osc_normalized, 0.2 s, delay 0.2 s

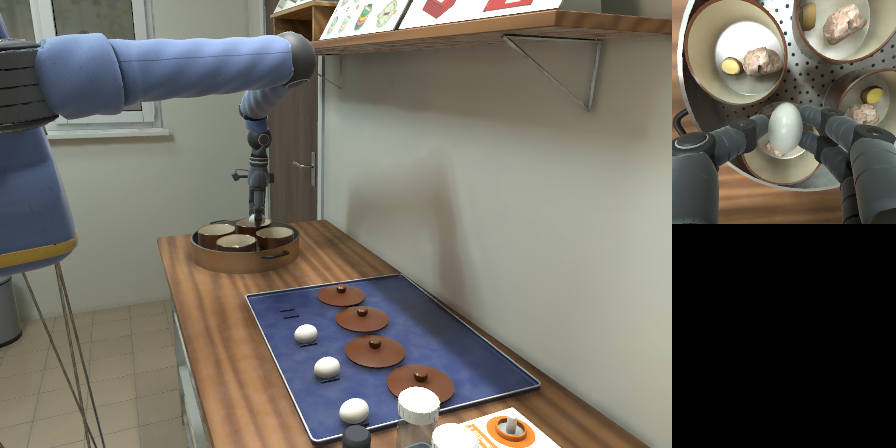R 782 148 132, -5 2 -100, 51 86 -1, 29, tips 0 -27 176, 15 25 178, -15 25 178. Base. Camera -81 -1188 599, 64 71 -29, 74 -67 2

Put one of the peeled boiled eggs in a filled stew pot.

[0.110, 0.260, -0.038, 0.009, 0.013, -0.026, 0.82, 0.000, 0.000, 0.000, 0.000, 0.000, 0.000, 0.000, 0.000, 0.000, 0.000, 0.000, 0.000]
